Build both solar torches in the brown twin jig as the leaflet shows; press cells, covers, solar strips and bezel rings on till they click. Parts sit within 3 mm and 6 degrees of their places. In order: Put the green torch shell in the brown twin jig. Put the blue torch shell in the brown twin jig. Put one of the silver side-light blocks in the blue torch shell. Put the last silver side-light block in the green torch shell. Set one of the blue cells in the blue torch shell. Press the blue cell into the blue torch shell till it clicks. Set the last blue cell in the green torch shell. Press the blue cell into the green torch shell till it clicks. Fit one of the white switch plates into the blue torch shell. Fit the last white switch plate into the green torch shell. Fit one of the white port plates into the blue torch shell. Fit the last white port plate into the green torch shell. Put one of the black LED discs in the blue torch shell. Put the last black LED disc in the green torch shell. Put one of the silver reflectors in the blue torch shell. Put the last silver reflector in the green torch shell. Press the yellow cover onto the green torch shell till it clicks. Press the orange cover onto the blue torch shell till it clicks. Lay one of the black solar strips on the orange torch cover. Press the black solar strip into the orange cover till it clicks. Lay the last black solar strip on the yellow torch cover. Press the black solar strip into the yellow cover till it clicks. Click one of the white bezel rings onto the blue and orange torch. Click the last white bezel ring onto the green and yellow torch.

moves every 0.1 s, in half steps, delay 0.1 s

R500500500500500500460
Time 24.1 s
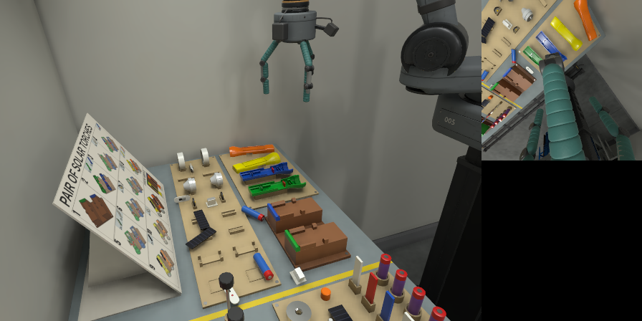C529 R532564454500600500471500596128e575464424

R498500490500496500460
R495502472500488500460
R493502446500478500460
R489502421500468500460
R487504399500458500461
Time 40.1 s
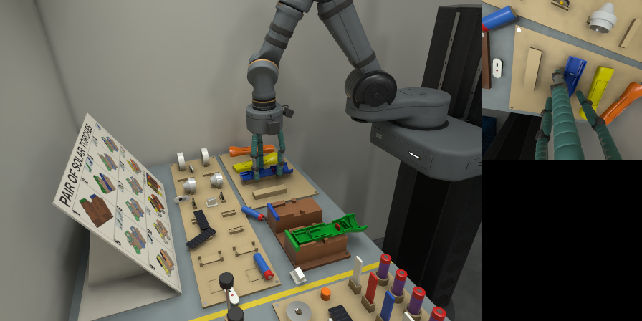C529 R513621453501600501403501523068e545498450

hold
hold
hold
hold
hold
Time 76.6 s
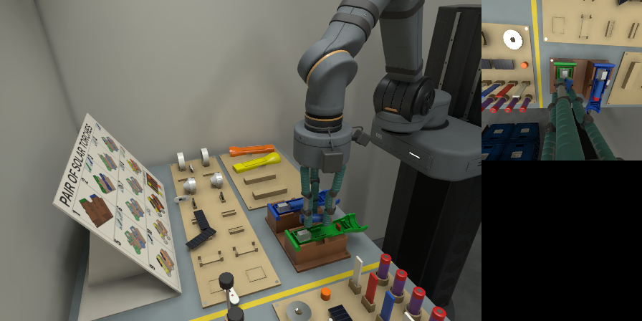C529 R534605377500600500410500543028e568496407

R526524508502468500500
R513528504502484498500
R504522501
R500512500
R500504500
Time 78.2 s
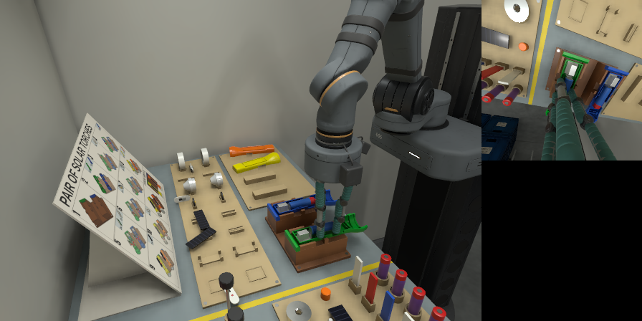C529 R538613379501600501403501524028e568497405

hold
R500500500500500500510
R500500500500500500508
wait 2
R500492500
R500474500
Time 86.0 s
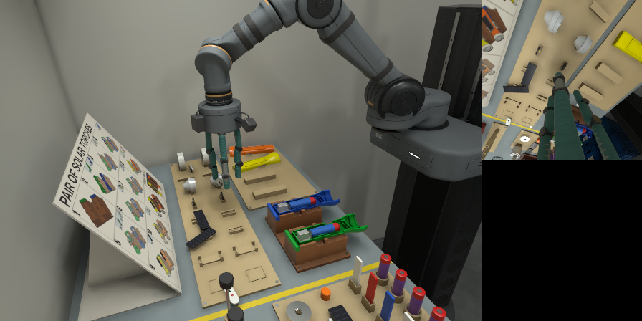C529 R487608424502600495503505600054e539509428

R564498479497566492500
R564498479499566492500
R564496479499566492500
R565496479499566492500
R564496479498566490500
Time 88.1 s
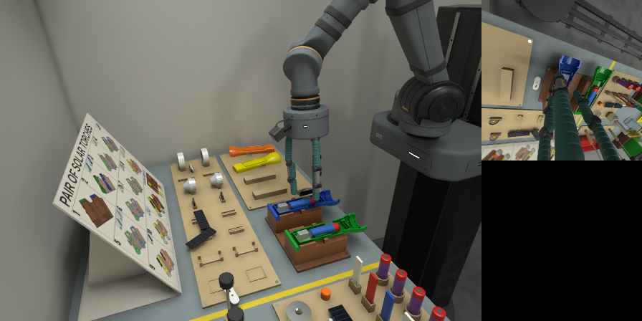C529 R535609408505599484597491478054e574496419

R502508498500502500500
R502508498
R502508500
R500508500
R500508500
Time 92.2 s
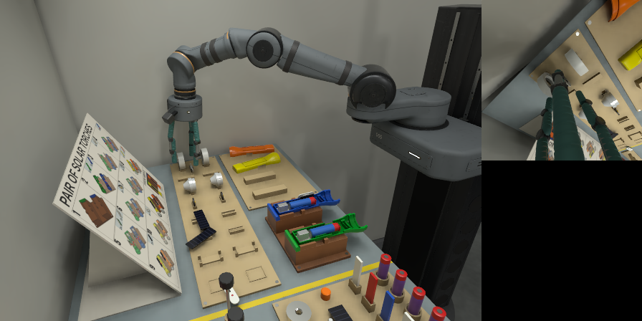C529 R451618474490599497595510530067e514535462

R500500500
hold
R500500500500500500495
R496500499501500496500
R494502499503500491500
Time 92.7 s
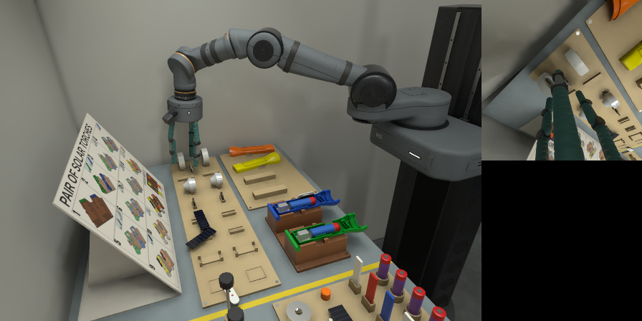C529 R451618474491599497595510530064e514535462

R491510497504500489500
R493518497503502491500
R498524498501500496500
R500524500
R500520498500500500500
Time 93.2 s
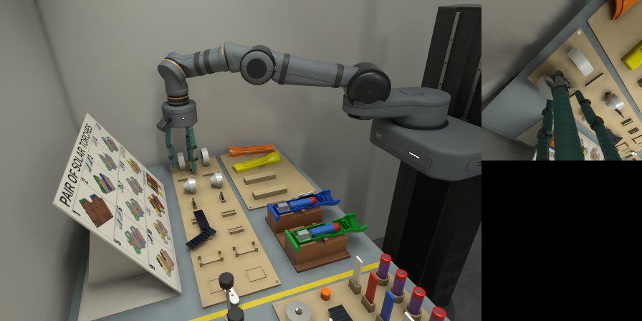C529 R449622474497600500595503530062e509546464

R498516498
hold
hold
R500500500500500500486
hold
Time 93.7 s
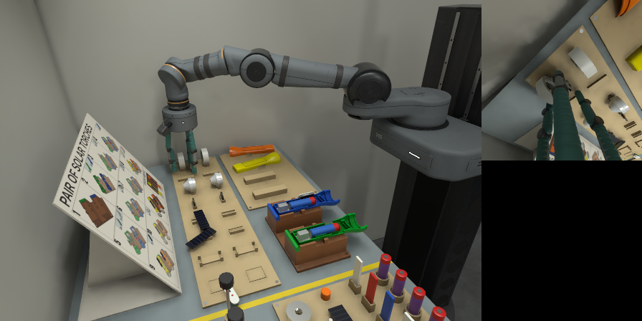C529 R449625473498600500595503530062e509548464

hold
hold
hold
hold
R500500500500500500504
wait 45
R500492500
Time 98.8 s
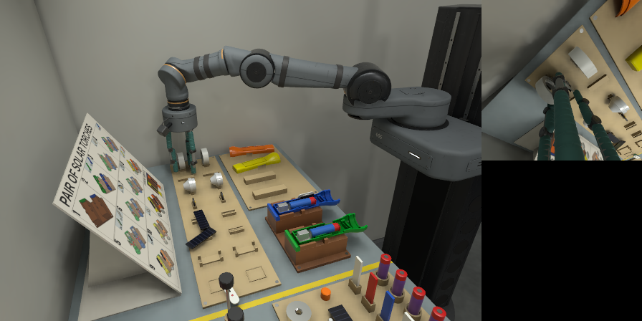C529 R449625473498600500595502530054e509548464

R500482500
R500462500
R504444499
R513434492500496500500
R523436480498488498500
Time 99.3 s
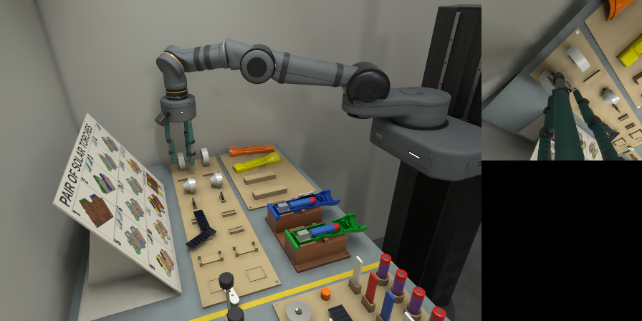C529 R449615473497600500595503530054e509546465

R538454461498482498500e532422462
R552476449498476498500
R569488436500470498500
R581494426498464498500
R588498419498460498500
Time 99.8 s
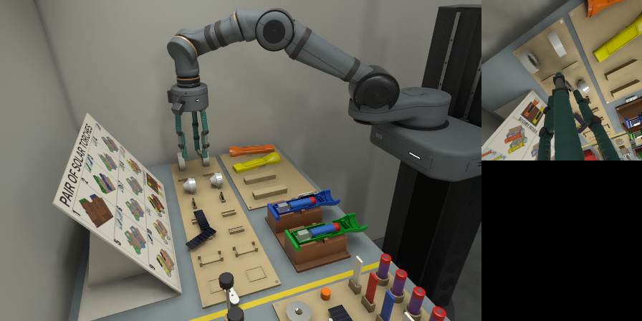C529 R463606460497600497586504551054e520524454

R592500416497458496500
R592500416497458496500
R590500416495460497500
R590500416495460497500
R590500416495458497500
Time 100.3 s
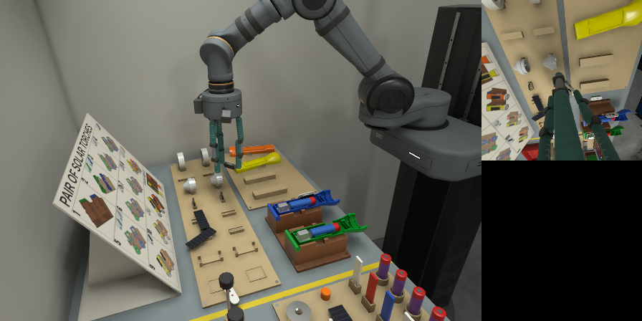C529 R487606437499600493560507580054e538506439

R590500416496458499500
R590498416496460499500
R590498416496460499500
R588498417494458501500
R588498417494458501500
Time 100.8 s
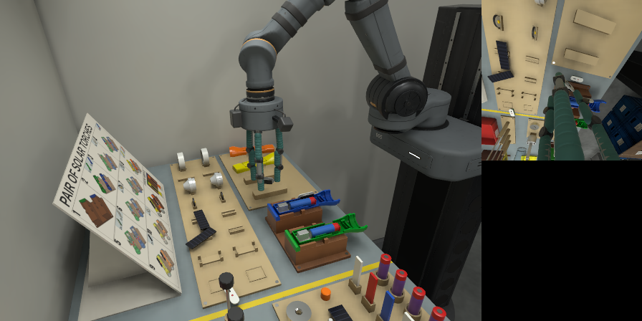C529 R511605414501599489524510596054e555497427

R590498416494460501500
R587500415494460501500
R585500415494460501500
R579504424494462501500
R567512440494470501500e533498468
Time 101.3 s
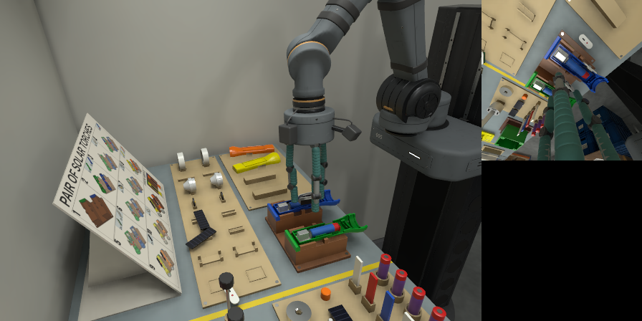C529 R535605391504599485485515598054e572493417

R544516460496480501500e518502473
R523518478498490500500e501504484
R507514491500496500500e493504493
R502508498e494502499
Re498502500
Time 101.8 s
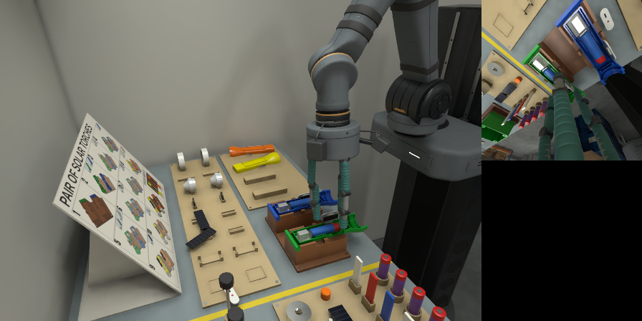C529 R543609383505599484472517595054e576493411

hold
hold
hold
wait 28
R498502502498500500500
R499506504496500501500
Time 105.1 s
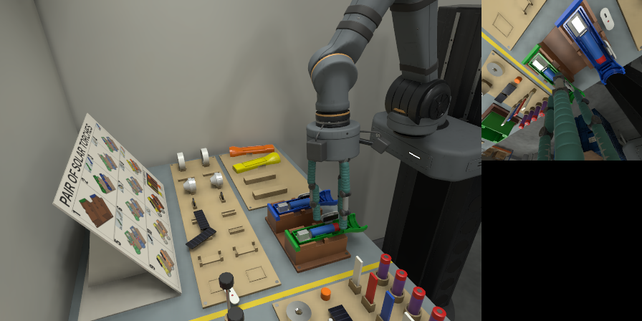C529 R543609383505599484472517595054e576493412

R499508504
R498508500
R500510498
R500510500
R500506500
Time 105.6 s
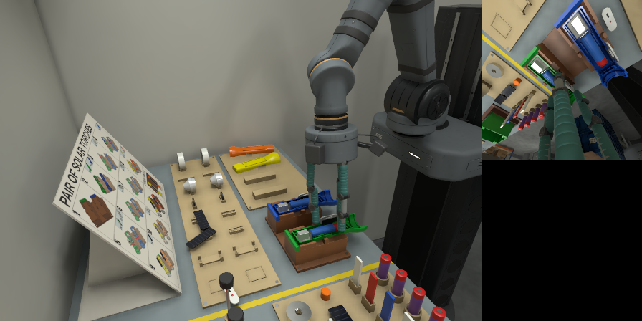C529 R543612383505598482472518594054e574494412

R500502500
hold
hold
R500500500500500500510
R500500500500500500508
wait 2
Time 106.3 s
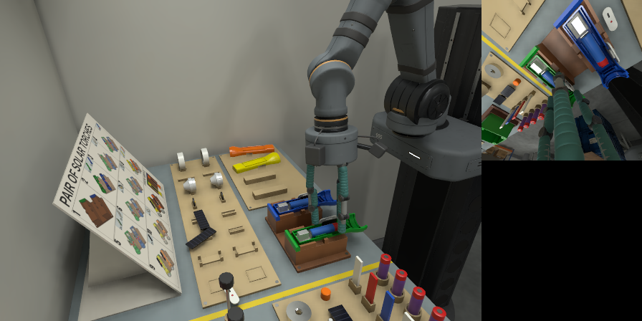C529 R543612383505598482472518594059e573494411

hold
hold
R500492502
R498482502
R492470499
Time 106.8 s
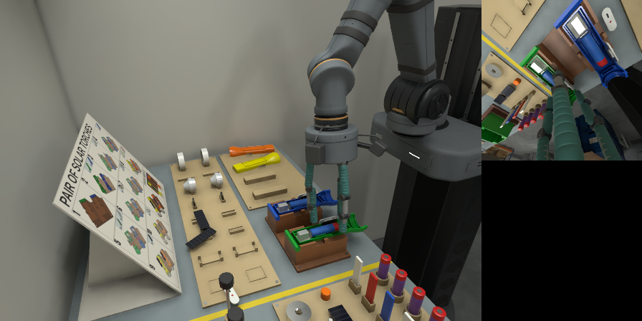C529 R543611383505598482472518594062e574494412

R485464494502504500505
R467472481504508499500
R446486466506510499500
R426502453508514499500
R414514445508518501500
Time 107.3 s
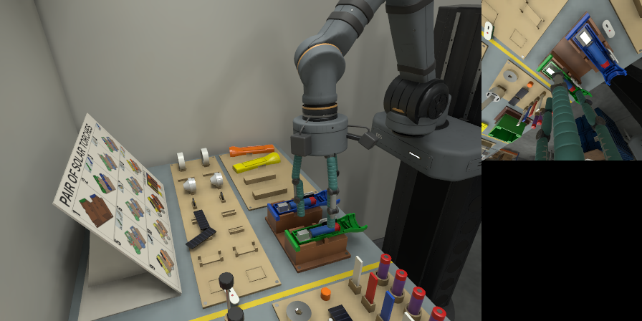C529 R534604378505599486478515597067e573494411

R410520444509518503500
R409520442507518503500
R407520442507518503500
R408520444507518503500
R414524445507518503500
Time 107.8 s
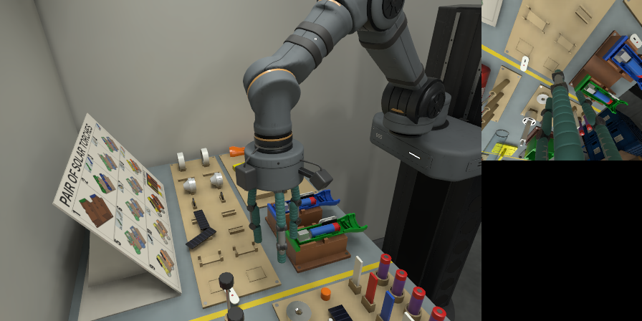C529 R509609363503600494496506600067e554508397

R421526450507516503500
R439530463505512503500
R459534474503508504500
R478530487
R491522495
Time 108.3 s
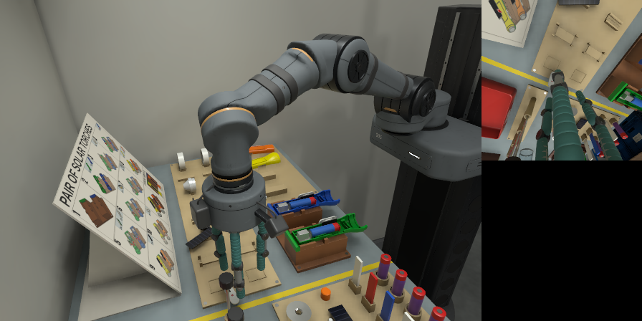C529 R492617353501600501507499600067e539531387

R498510498
R500504498
hold
hold
R498498500500492500500
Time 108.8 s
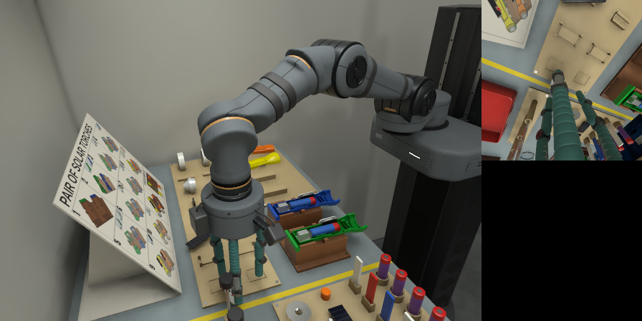C529 R492620353500600500507500600067e538533386

R496498499498480502500
R491500495498464502500
R487500494501452504500
R483500495501442504500
R485500492499438504500
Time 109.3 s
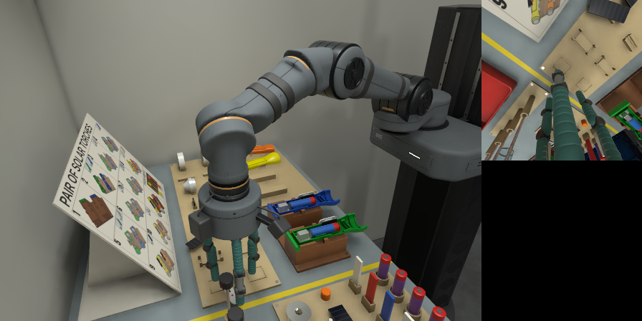C529 R489620352498600499476500597067e537534387

R483498493499438504500
R485498492501438504500
R485500492503440504500
R485500492501446504500
R489500496501460504500
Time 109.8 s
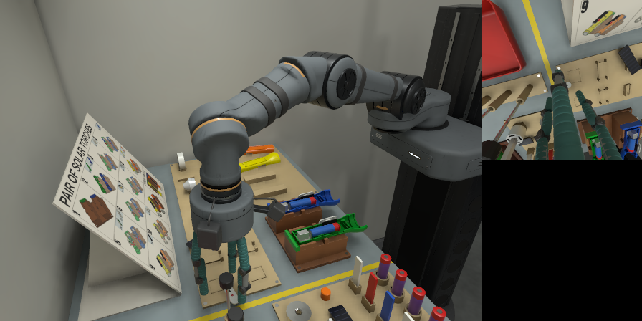C529 R485619350496600498427498568067e535538387

R493498497500474502500
R498500498500488500500
hold
R500500500
hold
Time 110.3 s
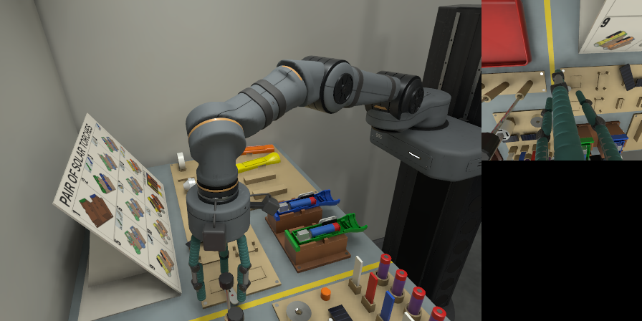C529 R484619349495600498416497555067e534540387

hold
R500508500500500502500
R500514498
R500520498500500502500
R500526498
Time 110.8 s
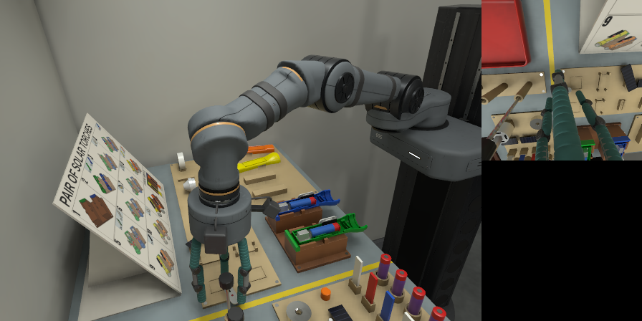C529 R484621349494600498416496555067e534540387

R500524498
R498516500
R498506500
hold
R500500500
R500500500500500500486
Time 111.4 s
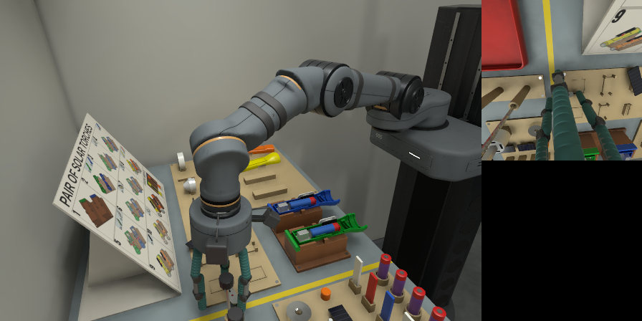C529 R483626349494600498416496555067e534542387

hold
hold
hold
hold
hold
hold
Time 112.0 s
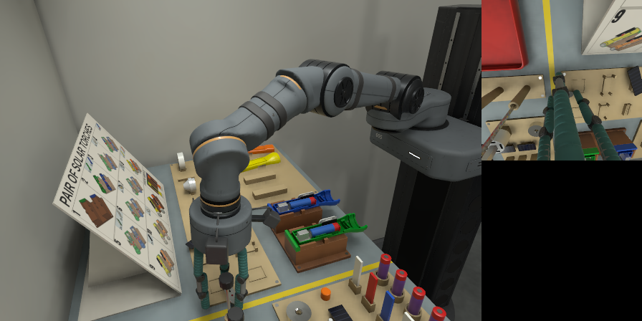C529 R483625349494600498416496555055e534541387

hold
R500494500
R500486502500502500500
R502478510500510500500
R502474522500520500500
R503476540500534500500
R503484556500548498500
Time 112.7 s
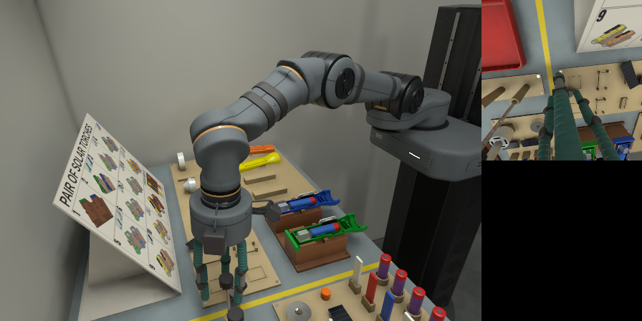C529 R484621351493600498421496561055e534537388

R503490566499556496500
R503494570499560496500
R504496572500562498500e508464527
R505496570500562498500e510468527
R507496570502562498500
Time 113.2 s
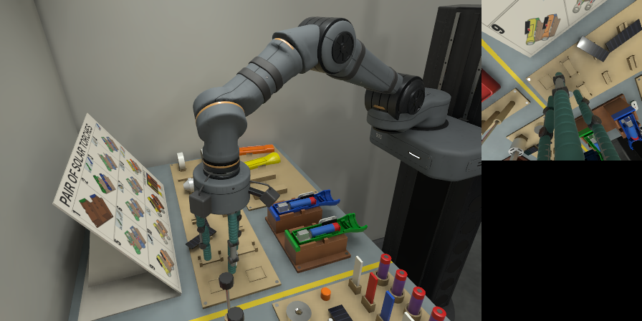C529 R484619369495600500463498593055e536524397

R504496572502562498500
R502496573502564500500
R504496572502564500500
R505496570502562500500
R505498570502560500500
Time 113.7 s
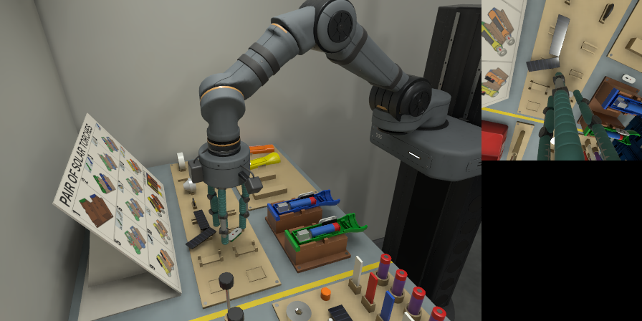C529 R486617389497600503522498598055e537517406

R503502566502556500500
R503508558502550500500
R503520542502538500500
R502530526500524500500
R502532510500510500500
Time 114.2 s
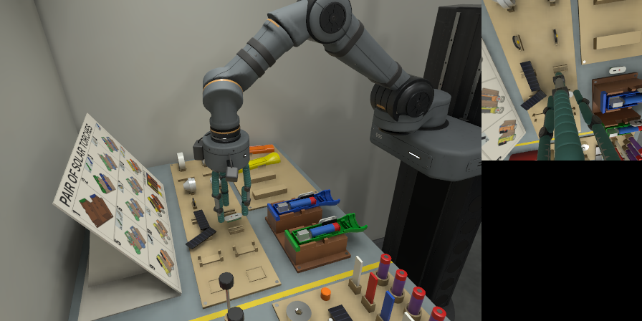C529 R487619405499600505566497575055e537515413

R498524502
R500512500
hold
hold
R501500496
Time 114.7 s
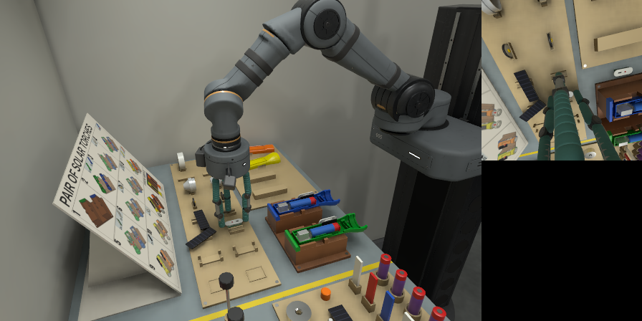C529 R487624407499600505569497572055e535517413

R502500489
R502500488
R502500489
R502500488
R503498483
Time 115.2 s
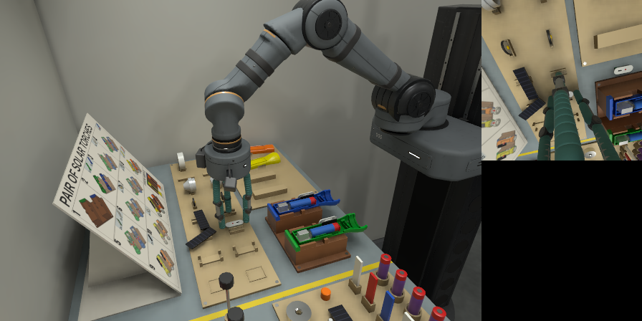C529 R488624405499600506569497572055e536517412

R505498481
R505498481
hold
R504500489
R503500491498500500494
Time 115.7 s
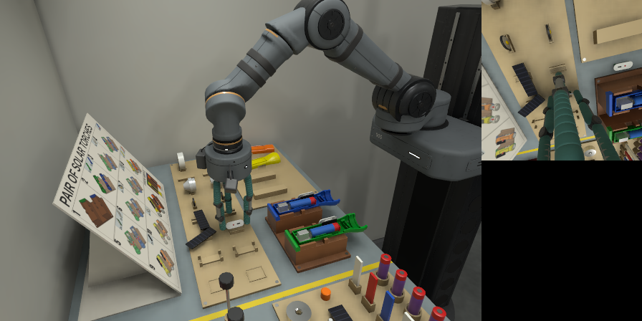C529 R488624403499600506569497572055e536517411

R503500491
hold
hold
hold
hold
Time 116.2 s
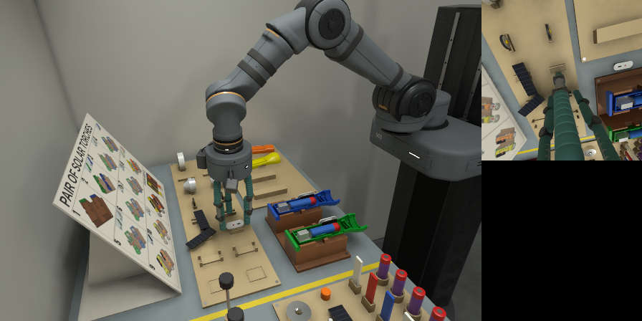C529 R488624403498600506569497572054e537517411

hold
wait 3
R503494491
R503484491
R505464493500500500500
R510450500
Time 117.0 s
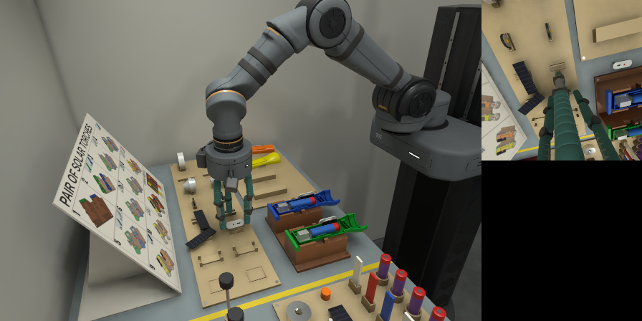C529 R488622402498600505569497572054e537516411

R531444503508500501500
R555448503514500502500
R582460503521500505500
R604472503527500506500
R614478506532500507500
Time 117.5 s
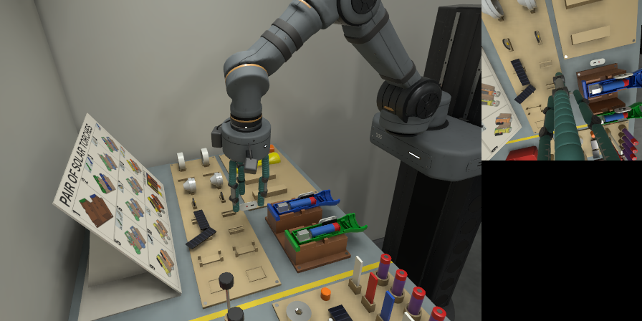C529 R500609402495599514569493572054e551506408

R618480505531500505500
R612484504531500505500
R602490506529502505500
R580506505521502503500
R553520503514500502500
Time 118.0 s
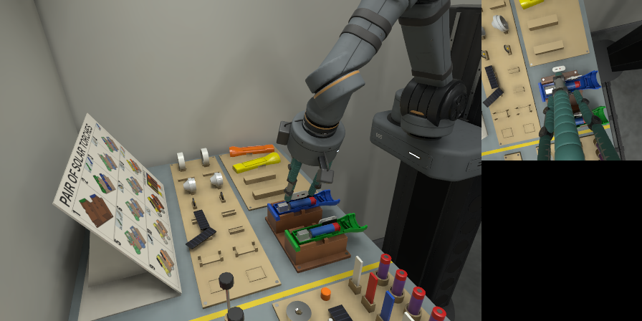C529 R530604403488591540570479568054e576498398

R525526502
R510524500
R502514500
hold
hold
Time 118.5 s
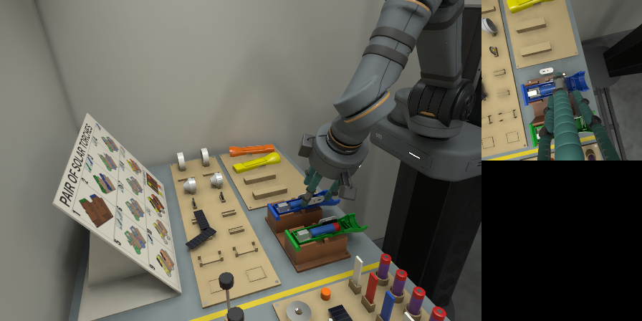C529 R537609404488588546570475567054e577500394

R500502500
R498504502502502500500
R496506503502502502500
R496508503
R498508502
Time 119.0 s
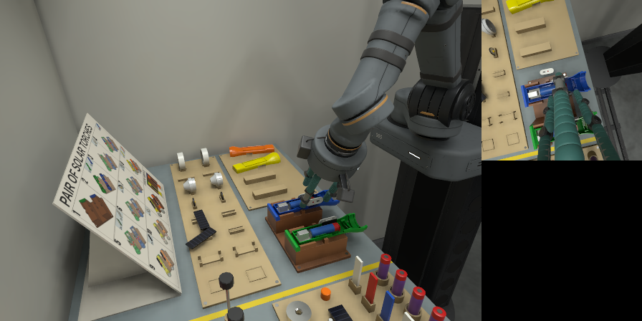C529 R536610404488588547571475566054e577501393

hold
R500500500
hold
hold
hold
hold
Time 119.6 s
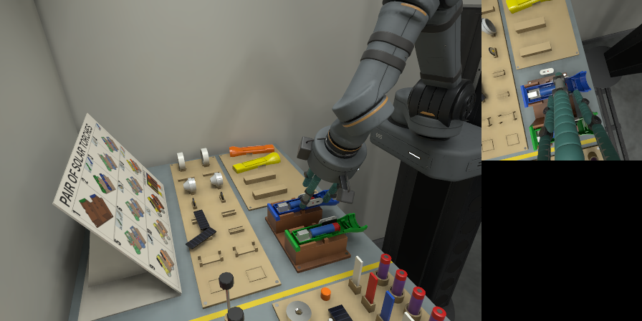C529 R536611404488588546571475566054e576501393

hold
R500496500
R500492500
R500492500
R500492500
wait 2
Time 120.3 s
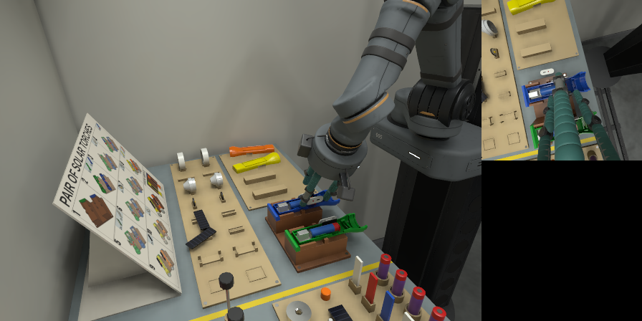C529 R536609404487588546571475566054e577500394

hold
R498502500
R498504502
R500506502
R500508502
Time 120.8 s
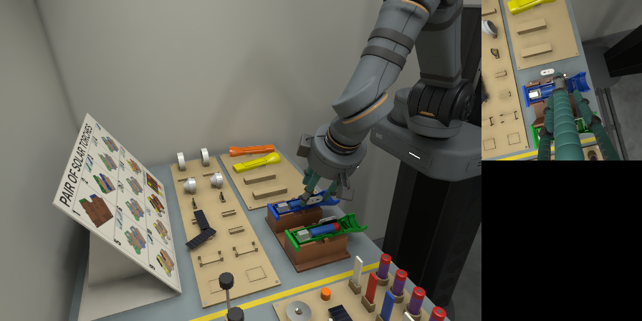C529 R536609405488588546571475566054e577500393

R500508500
R500508500
R500506500
hold
R500500500
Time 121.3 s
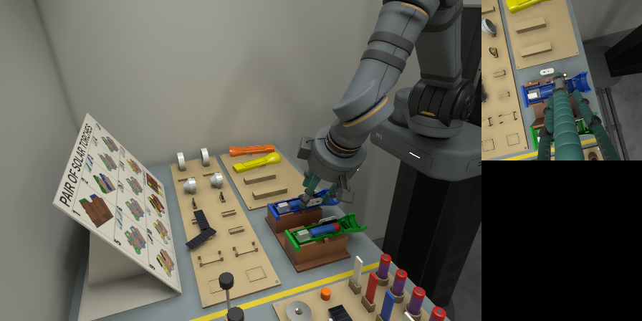C529 R536611404487588546571476566054e576501393

hold
hold
hold
hold
hold
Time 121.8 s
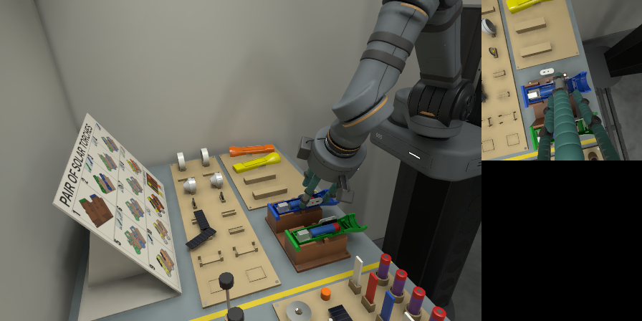C529 R536610404487588546571475566054e576501393

hold
hold
hold
hold
R500498500
R502496498
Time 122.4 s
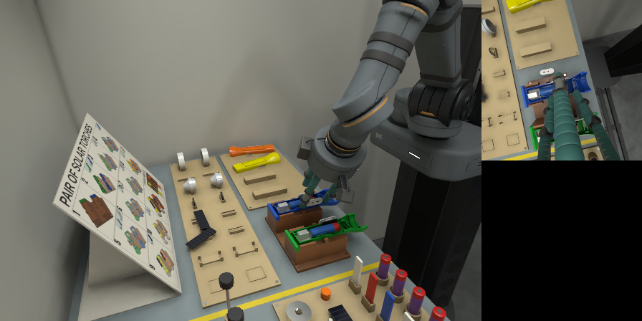C529 R536610404487588546571475566054e576501393

hold
R500498498
hold
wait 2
R500502500
R500504500502498500500
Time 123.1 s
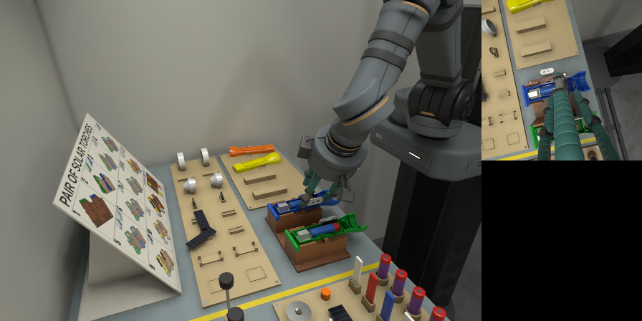C529 R536610404488588546571475566054e577501393

R500506500
R500506498
hold
R500500500
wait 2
R500500500500500500510
